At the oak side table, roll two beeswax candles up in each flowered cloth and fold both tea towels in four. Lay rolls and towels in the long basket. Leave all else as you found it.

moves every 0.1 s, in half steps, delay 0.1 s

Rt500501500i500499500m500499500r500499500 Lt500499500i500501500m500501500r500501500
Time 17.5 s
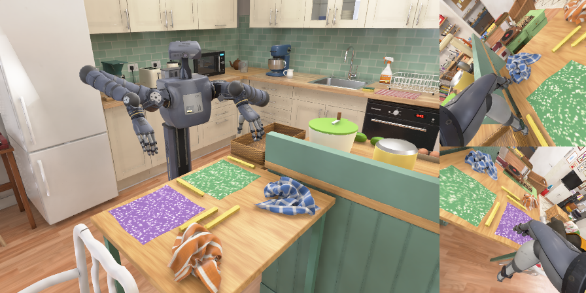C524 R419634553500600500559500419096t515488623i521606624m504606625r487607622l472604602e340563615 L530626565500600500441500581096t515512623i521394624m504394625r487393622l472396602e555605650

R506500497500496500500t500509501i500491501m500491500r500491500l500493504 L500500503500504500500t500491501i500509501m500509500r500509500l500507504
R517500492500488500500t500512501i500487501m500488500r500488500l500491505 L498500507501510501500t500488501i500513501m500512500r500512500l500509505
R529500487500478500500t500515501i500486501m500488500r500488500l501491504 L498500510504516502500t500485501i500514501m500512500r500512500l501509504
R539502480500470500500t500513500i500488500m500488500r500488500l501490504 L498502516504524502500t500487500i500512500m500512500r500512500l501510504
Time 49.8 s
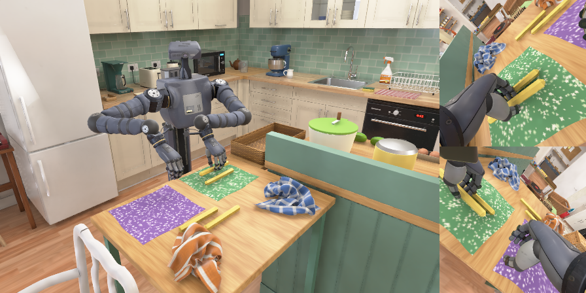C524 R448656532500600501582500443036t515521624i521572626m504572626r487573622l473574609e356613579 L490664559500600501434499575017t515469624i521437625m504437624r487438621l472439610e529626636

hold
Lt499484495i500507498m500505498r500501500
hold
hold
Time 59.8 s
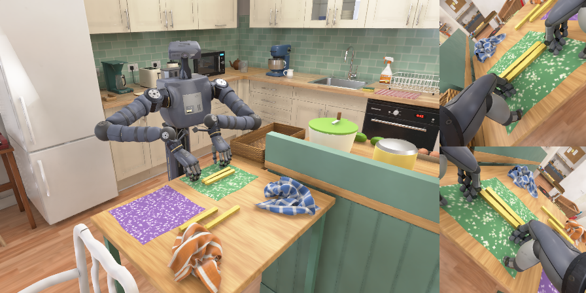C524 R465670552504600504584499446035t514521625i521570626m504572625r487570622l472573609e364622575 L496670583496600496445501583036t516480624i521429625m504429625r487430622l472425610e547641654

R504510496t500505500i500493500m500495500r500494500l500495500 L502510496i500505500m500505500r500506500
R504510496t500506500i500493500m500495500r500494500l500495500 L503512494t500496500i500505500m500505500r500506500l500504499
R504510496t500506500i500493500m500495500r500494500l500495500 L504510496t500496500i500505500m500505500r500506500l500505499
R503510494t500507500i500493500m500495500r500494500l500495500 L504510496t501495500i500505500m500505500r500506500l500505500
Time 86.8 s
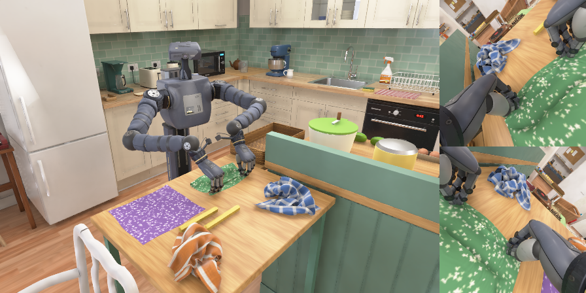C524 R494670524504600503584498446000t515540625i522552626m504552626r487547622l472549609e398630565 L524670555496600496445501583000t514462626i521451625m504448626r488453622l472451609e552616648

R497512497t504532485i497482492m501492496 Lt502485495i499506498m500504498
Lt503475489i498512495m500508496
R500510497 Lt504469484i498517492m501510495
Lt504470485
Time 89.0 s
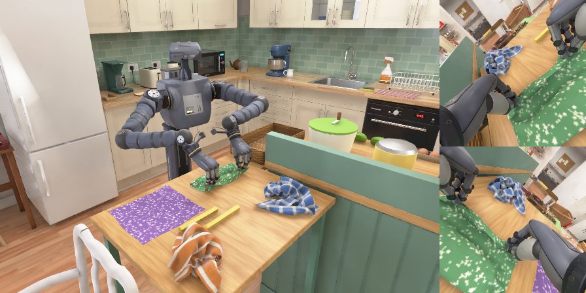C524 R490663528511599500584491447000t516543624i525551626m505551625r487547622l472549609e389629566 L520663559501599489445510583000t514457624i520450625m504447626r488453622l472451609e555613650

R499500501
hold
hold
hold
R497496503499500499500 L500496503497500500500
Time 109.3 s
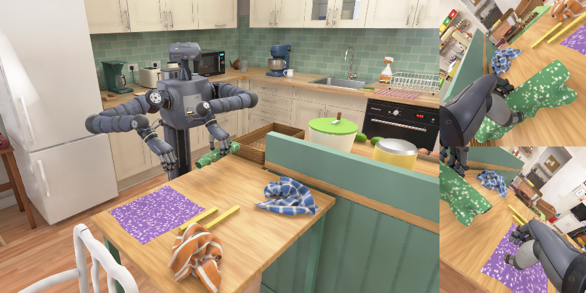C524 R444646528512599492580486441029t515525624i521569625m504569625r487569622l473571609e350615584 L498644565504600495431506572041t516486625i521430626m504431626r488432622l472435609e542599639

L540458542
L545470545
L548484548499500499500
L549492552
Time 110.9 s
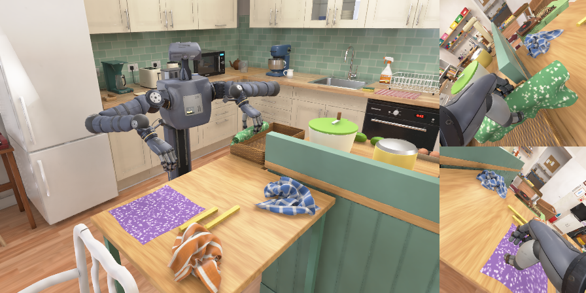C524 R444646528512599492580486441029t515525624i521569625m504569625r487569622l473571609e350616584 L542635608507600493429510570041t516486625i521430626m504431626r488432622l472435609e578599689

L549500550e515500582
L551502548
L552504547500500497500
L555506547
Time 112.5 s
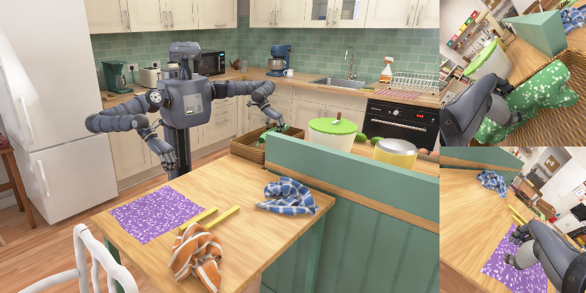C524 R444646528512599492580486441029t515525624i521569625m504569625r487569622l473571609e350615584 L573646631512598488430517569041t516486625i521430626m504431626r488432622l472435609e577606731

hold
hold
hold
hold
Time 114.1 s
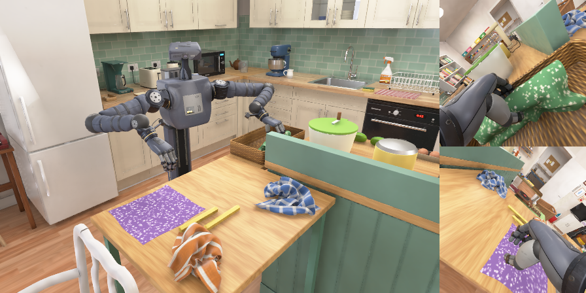C524 R444646528512599492580486441029t515525624i521569625m504569625r487569622l473571609e350615584 L576658629526593474434537565041t516486625i521430626m504431626r488432622l472435609e576612733

L490520510499500499500
L487514512503500503500i500511498
L485510514505500506500
L484508515507500507500
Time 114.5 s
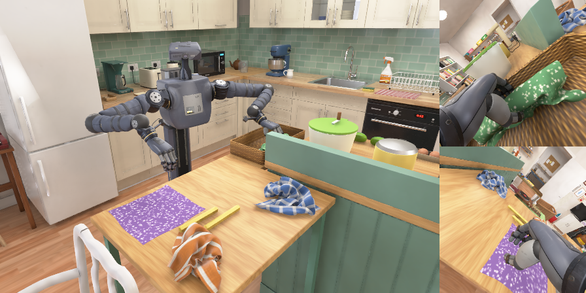C524 R444646528512599492580486441029t515525624i521569625m504569625r487569622l473571609e350615584 L574662630527593473434538565040t516486625i521430626m504431626r488432622l473436609e576613734

L483506516507500507500t500481497m500506498
L483504516508500509500
L484506515511500509500
L484506515511500509500l500501500
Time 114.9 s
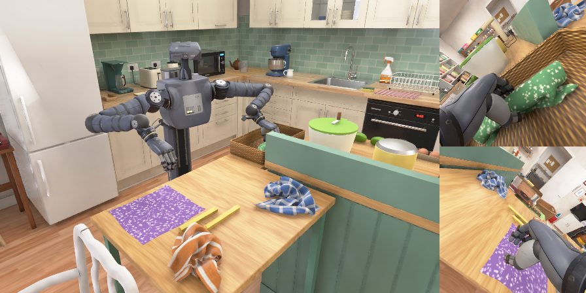C524 R444646528512599492580486441029t515525624i521569625m504569625r487569622l473571609e350615584 L570664634521595479432530567040t516486625i521430626m504431626r488432622l473436609e576613735

L483504514511500512500
L484504515514500515500
L484504515514500515500
L485504514512500513500
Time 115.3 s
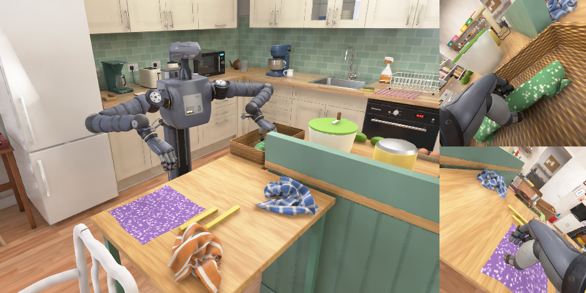C524 R444646528512599492580486441029t515525624i521569625m504569625r487569622l473571609e350615584 L566665638513598488430518569040t517486625i521430626m503431626r488432622l472436610e576612735

L487504512512500513500
L490502512511500512500
L490502510508500509500
L493500507505500506500
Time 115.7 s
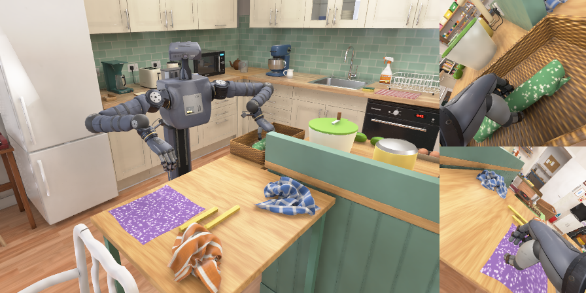C524 R444646528512599492580486441029t515525624i521569625m504569625r487569622l473571609e350615584 L563667641503600497429504570040t517486625i521430626m503431626r488432622l472436610e576611735

L496500504504500504500
L499500501
hold
hold
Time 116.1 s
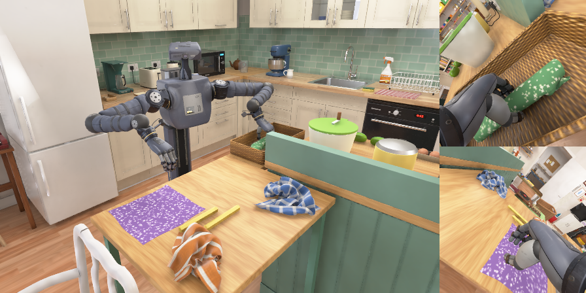C524 R444646528512599492580486441029t515525624i521569625m504569625r487569622l473571609e350615584 L562667642500600500429500570041t517486625i521430626m503431626r488432622l472436610e576611734

hold
L499500501
L499502501
L499504501
L499504501499500499500
L499504501
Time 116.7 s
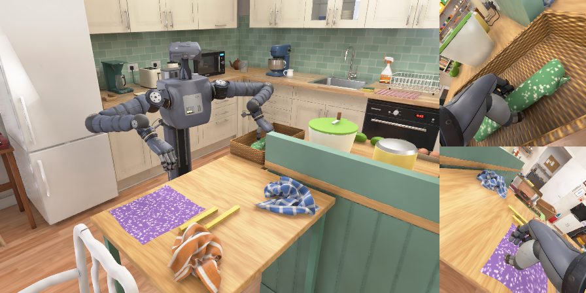C524 R444646528512599492580486441029t515525624i521569625m504569625r487569622l473571609e350615584 L562667642500600500429500570040t517486625i521430626m503431626r488432622l472436610e576611735

L499506501
hold
L500504500
L501504501
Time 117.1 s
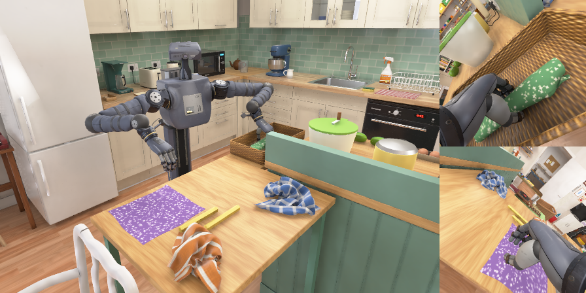C524 R444646528512599492580486441029t515525624i521569625m504569625r487569622l473571609e350615584 L562669643501600500429501570040t517486625i521431626m503431626r488433622l472436610e576612735

L500504503
hold
hold
L500500500
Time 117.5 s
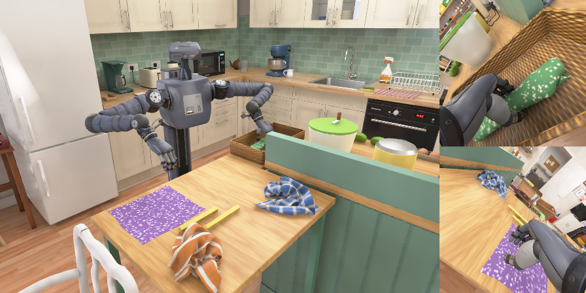C524 R444646528512599492580486441029t515525624i521569625m504569625r487569622l473571609e350615584 L562669643501600500429501570040t517486625i521431626m503432626r488433622l472436610e576612735

hold
L500500500
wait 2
Lt499483498i500509498m501504499r500501500l500499500
Lt499491499i500500499m501497499r500494500l499491501
Lt499500500i500491500m500489500r500488500l500487500
Lt499503500i500488500m500487500r500486500l500487500
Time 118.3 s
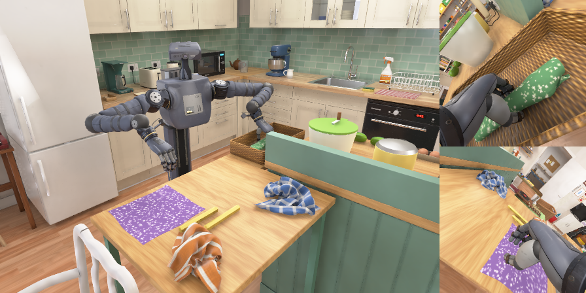C524 R444646528512599492580486441029t515525624i521569625m504569625r487569622l473571609e350615584 L562669643501600500429501570041t516485625i521430626m504430626r488431622l472433610e576612735

Lt499505500i500489499m500490500l501488499
Li500495500l500492499
Li500499500
hold
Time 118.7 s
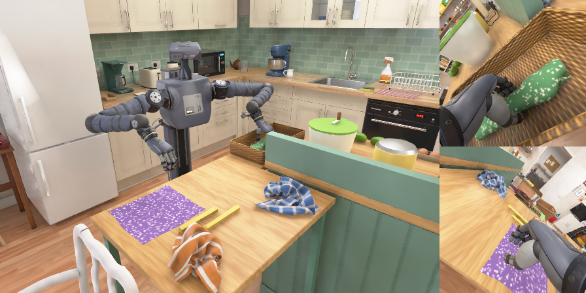C524 R444646528512599492580486441029t515525624i521569625m504569625r487569622l473571609e350615584 L561669643501600500429501570057t515489624i521417626m504417625r488418622l472416609e576612735

Ll500499500
hold
hold
L501490499501500501500
L503478497503500503500
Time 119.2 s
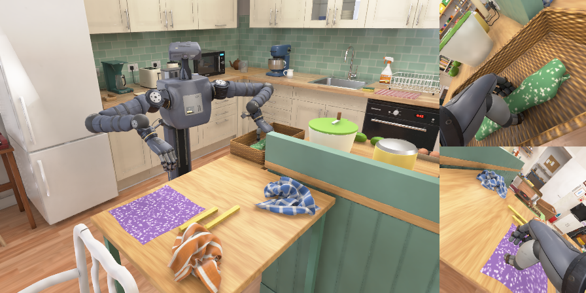C524 R444646528512599492580486441029t515525624i521569625m504569625r487569622l473571609e350615584 L562668643500600500429500570057t515489624i521418626m504417625r488417622l472415609e576611735

L503468497501500504500e501482499
L503460497503500506500
L503456497504500504500
L503456494
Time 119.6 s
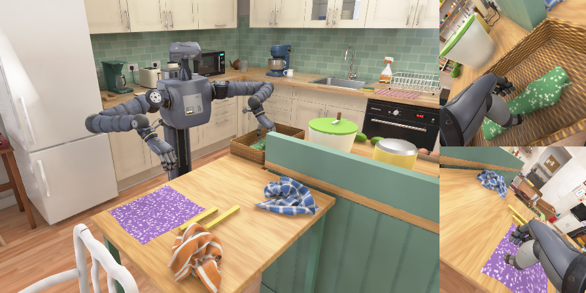C524 R444646528512599492580486441029t515525624i521569625m504569625r487569622l473571609e350615584 L562660642497600502429496570057t515489624i521418626m504417625r488417622l472415609e576608734

L502456493503500503500
L500456492
L496456490501500501500
L496458490
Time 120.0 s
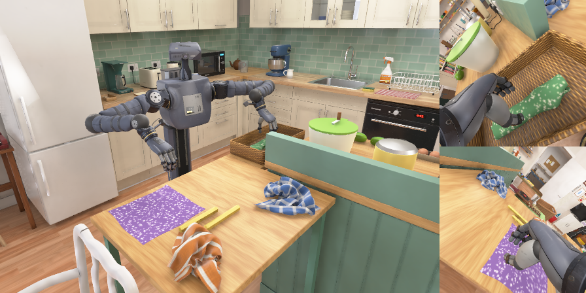C524 R444646528512599492580486441029t515525624i521569625m504569625r487569622l473571609e350615584 L562651640496600504429494570057t515489624i521418626m504417625r488417622l472415609e577606732

L498462489501500501500
L496466490
L496472490
L496482493
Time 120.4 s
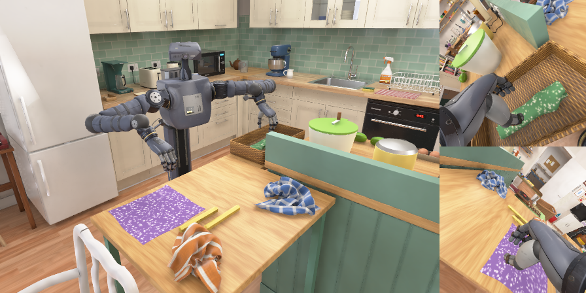C524 R444646528512599492580486441029t515525624i521569625m504569625r487569622l473571609e350615584 L561643638495600504429493570057t515489624i521418626m504417625r488417622l472415609e578604728

hold
L500498500
hold
hold
B500500498
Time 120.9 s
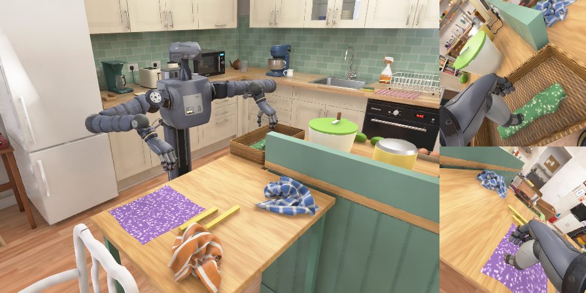C524 R444646528512599492580486441029t515525624i521569625m504569625r487569622l473571609e350615584 L561641638495600504429493570057t515489624i521418626m504417625r488417622l472415609e579603726

B500500492
B500500483
B500500474
R497500500 L499498499 B500500466
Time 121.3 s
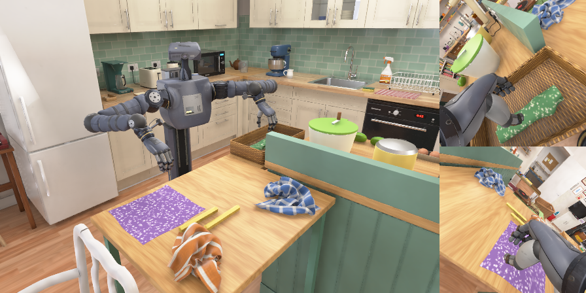C524 R437646528512599491577486438029t515525624i521569625m504569625r487569622l473571609e345615588 L558641632495600505432493573057t515489624i521418626m504417625r488417622l472415609e580603720

B500500459
R497500500 L499500499 B500500452
B500500446
B500500439
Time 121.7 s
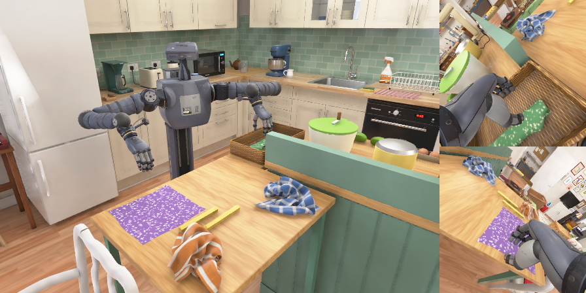C524 R413646531510599490567486427029t515525624i521569625m504569625r487569622l473571609e331615604 L549641616496600505444493582057t515489624i521418626m504417625r488417622l472415609e583603699

B500500434
L499498499500502500500 B500500429
R499500501500502500500 B500500426
R499500501 B500500423
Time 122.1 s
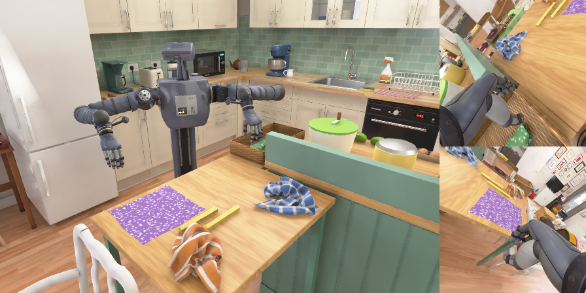C524 R383646539508599488552486416029t515525624i521569625m504569625r487569622l473571609e319615623 L533641597497600506461493592057t515489624i521418626m504417625r488417622l472415609e583603677

L499500501 B500500421
B500500420
B500500420
B500500420
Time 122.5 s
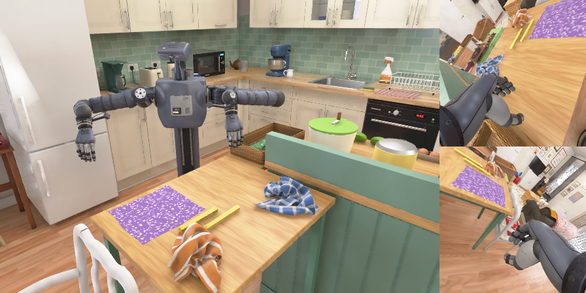C524 R344646561505599486526486405029t515525624i521569625m504569625r487569622l473571609e304615663 L504641575499600507487493599057t515489624i521418626m504417625r488417622l472415609e572603635

B500500422
B500500425
B500500428
B500500432
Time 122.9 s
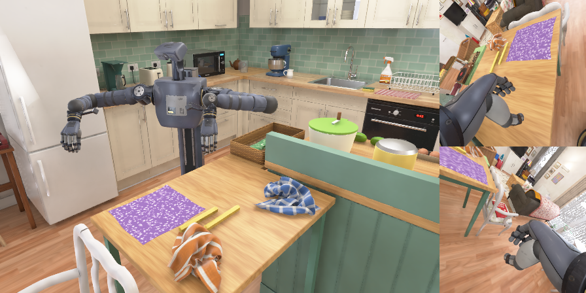C524 R317646587501599486503486401029t515525624i521569625m504569625r487569622l473571609e302615696 L475641564500600507511493599057t515489624i521418626m504417625r488417622l472415609e556603606

B500500438
B500500444
L503500500 B500500451
R501500499 B500500458
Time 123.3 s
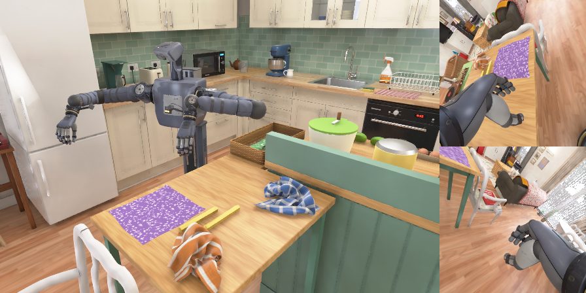C524 R300646611499599486486486402029t515525624i521569625m504569625r487569622l473571609e305615721 L452641560502600507528493596057t515489624i521418626m504417625r488417622l472415609e539603587

B500500465
B500500473
R501498499 L503500500 B500500482
B500500490
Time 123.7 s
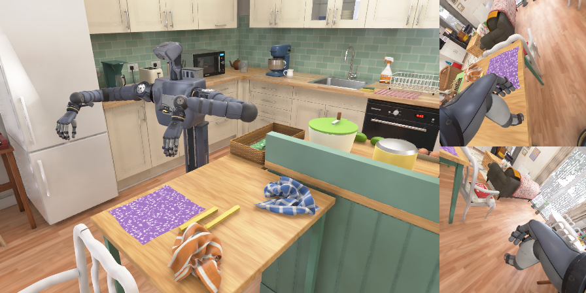C524 R294646624497599486477486404029t515525624i521569625m504569625r487569622l473571609e308615732 L441641560502600507537493593057t515489624i521418626m504417625r488417622l472415609e530603579

R503500497500498500500 L503500500500498500500 B502500497
B508500500
B517500501
B527500501
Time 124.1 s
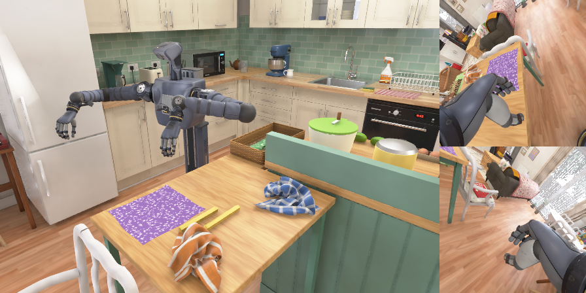C524 R293646622497599485478485404029t515525624i521569625m504569625r487569622l473571609e306615730 L439641558502600506536493593057t515489624i521418626m504417625r488417622l472415609e527603576

B536500500
B544500500
B551500500
R499500499 B556500500
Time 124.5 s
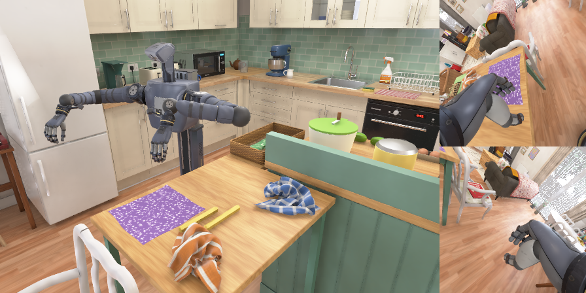C524 R283646605497599486478485404029t515525624i521569625m504569625r487569622l473571609e297615713 L429641541502600506536493593057t515489624i521418626m504417625r488417622l472415609e518603559

B561500500
B565500500
B567500500
B567500500
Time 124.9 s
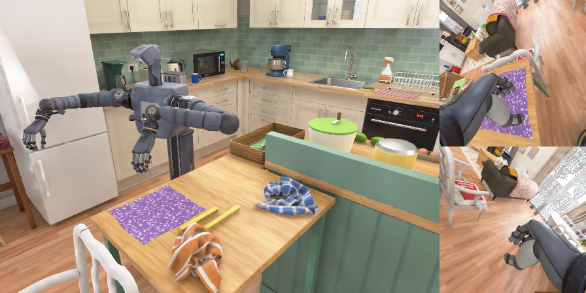C524 R268646580498599486478486404029t515525624i521569625m504569625r487569622l473571609e282615689 L415641516502600507536493593057t515489624i521418626m504417625r488417622l472415609e503603535

B566500500
B564500500
B560500500
B555500501
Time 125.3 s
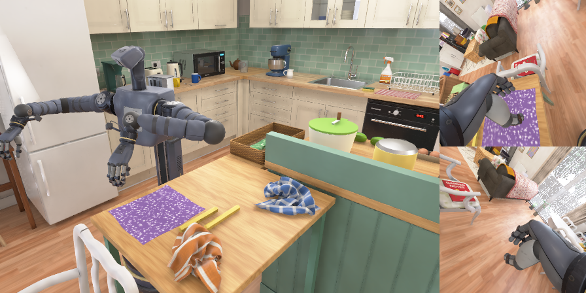C524 R254646555498599486478486404029t515525624i521569625m504569625r487569622l473571609e268615664 L400641491502600507536493593057t515489624i521418626m504417625r488417622l472415609e489603510

B549500501
B542500500
B534500500
B526500500
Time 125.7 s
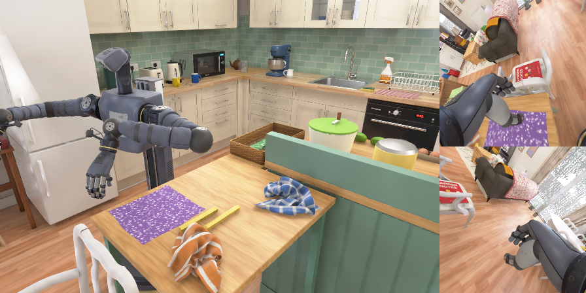C524 R244647538498599486478486404029t515525624i521569625m504569625r487569622l473571609e258616647 L391641474502600507536493593057t515489624i521418626m504417625r488417622l472415609e479603494

B517500500
hold
B501500503
B499500510
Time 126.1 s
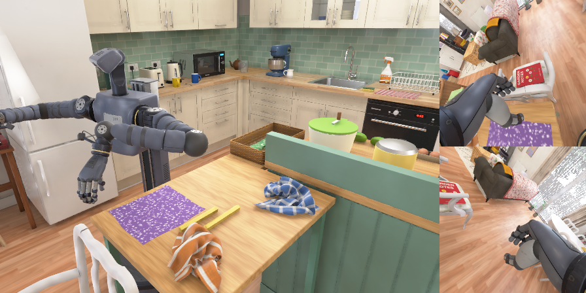C524 R242646534498599486478486404029t515525624i521569625m504569625r487569622l473571609e256616643 L389641471502600507536493593057t515489624i521418626m504417625r488417622l472415609e477603490

B499500518
B500500526
R502500496 L503502497 B501500533
B500500540
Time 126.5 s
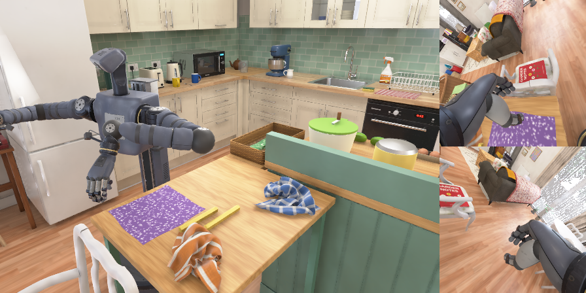C524 R247646524499599486485486402029t515525624i521569625m504569625r487569622l473571609e253616633 L399641471502600507529493595057t515489624i521418626m504417625r488417622l472415609e486603497

B500500547
B500500553
R501500499 B500500558
L501500499 B500500563
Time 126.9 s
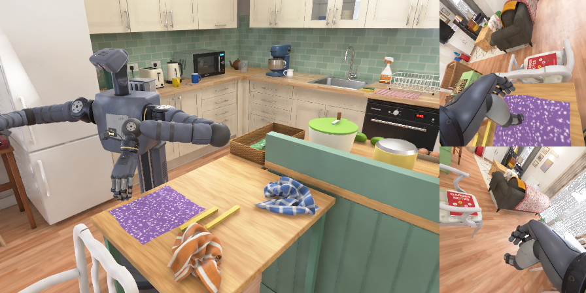C524 R259646505501599486499486401029t515525624i521569625m504569625r487569622l473571609e250616617 L417641474501600507516493599057t515489624i521418626m504417625r488417622l472415609e497603509

B500500567
B500500571
B500500575
L501500501 B500500578
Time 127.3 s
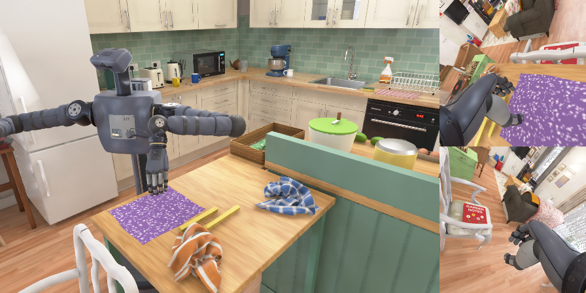C524 R283646479504599486520486403029t515525624i521569625m504569625r487569622l473571609e250616588 L443641482499600507494493600057t515489624i521418626m504417625r488417622l472415609e514603533

R501500499 B500500580
B500500581
B500500581
B500500581
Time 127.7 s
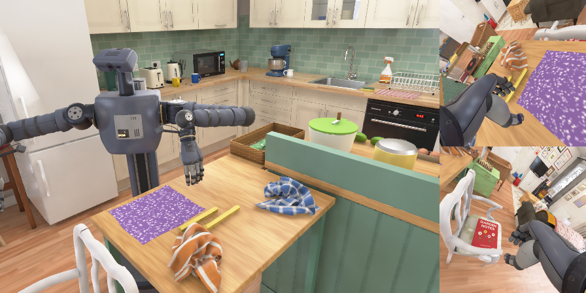C524 R316646456507599487543486411029t515525624i521569625m504569625r487569622l473571609e257616554 L471641499497600507470493595057t515489624i521418626m504417625r488417622l472415609e527603566

B500500580
B500500579
B500500576
B500500573
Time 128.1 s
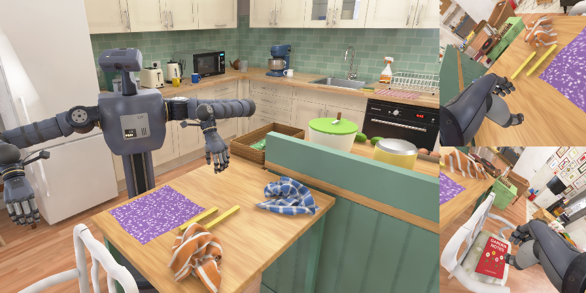C524 R359646442510599490566486426029t515525624i521569625m504569625r487569622l473571609e278616516 L496641525496600506445493583057t515489624i521418626m504417625r488417622l472415609e531603609

B500500569
B500500565
R499500501 B500500559
B500500554
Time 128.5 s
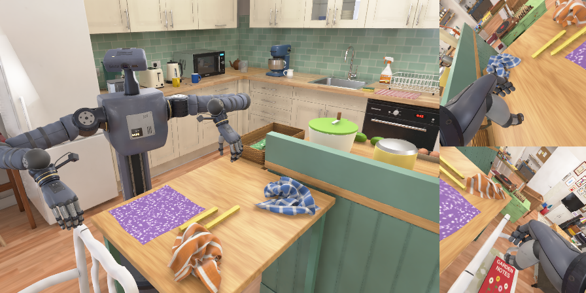C524 R392646439512599492579486441029t515525624i521569625m504569625r487569622l473571609e298616495 L509641548495600505429493570057t515489624i521418626m504417625r488417622l472415609e526603637

L499498499 B500500548
B500500542
R497498500 L499500499 B500500535
B500500528
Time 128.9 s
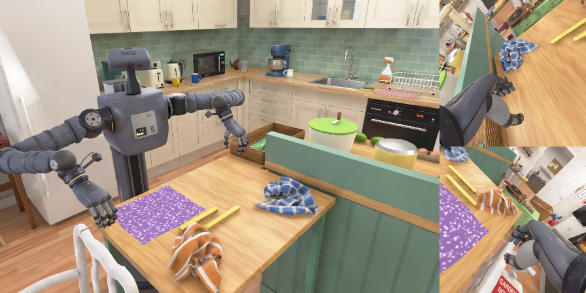C524 R411646441513599494586486451029t515525624i521569625m504569625r487569622l473571609e309616486 L514641563494600504421493561057t515489624i521418626m504417625r488417622l472415609e522603652

B500500520
B500500512
R496502498 L499500499 B500500505
hold
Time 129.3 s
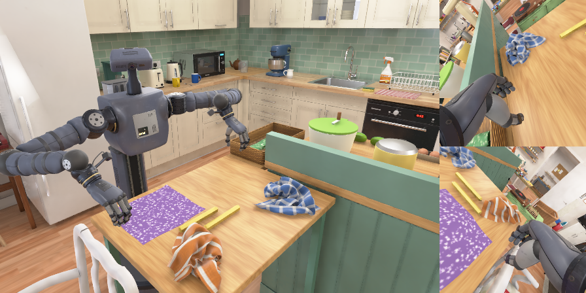C524 R419646442513599494589486456029t515525624i521569625m504569625r487569622l473571609e317615481 L516641570494600504418493557057t515489624i521418626m504417625r488417622l472415609e518603660

hold
R500498500
hold
hold
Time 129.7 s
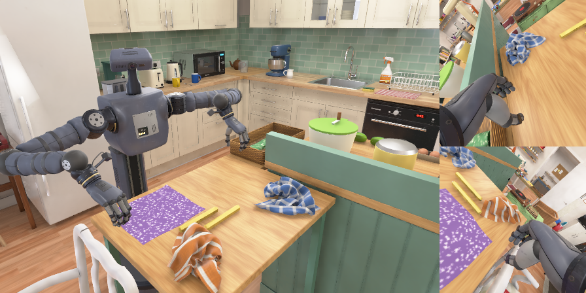C524 R419646442513599494589486456029t515525624i521569625m504569625r487569622l473571609e317615481 L516641570494600504418493557057t515489624i521418626m504417625r488417622l472415609e518603660

hold
R513500507500502500500t500495500i500505500m500504500r500505500l500505500 L503500489500502500500t500495500i500504500m500505500r500505500l500505500
R529500516501506501500 L506500478499504499500
R547502524501508504500 L511502465499504499500t500495500i500505500m500505500r500505500l500505500
R559504530501510504500i500501500 L514502454500506497500t500496500i500505500m500505500r500505500l500505500
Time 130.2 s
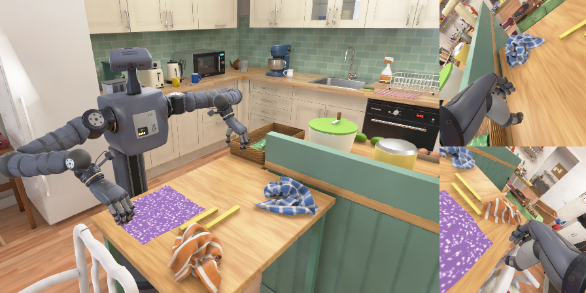C524 R422646443513599495588486454035t515522624i521572625m504572625r487572622l473575609e320618479 L516641567494600503419494558050t515486624i521420626m504421625r488421622l472419609e519603658

R563504532500512503500 L514502448499506496500t500496500i500505500m500505500
R563502534500512503500 L511500448497506497500t500496500
R561504536503510503500 L509500451497506497500i500503499
R563506534503510503500 L509502451497506497500i500501500
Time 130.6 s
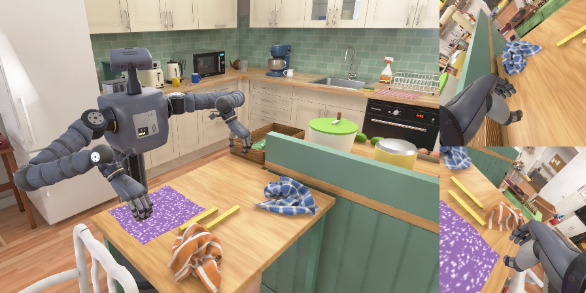C524 R437647451509599494583489446038t515520624i521573625m504573625r487574622l473576609e339630474 L519641555497600503422496562039t515481624i521426626m504427625r488426622l472424609e522604646

R561508533501512504500 L510504449497506497500
R561508533501510504500 L510504449497506497500i500499500
R561510533501510504500 L507502449497504497500
R561510533503510503500 L506502451497504497500e505494459
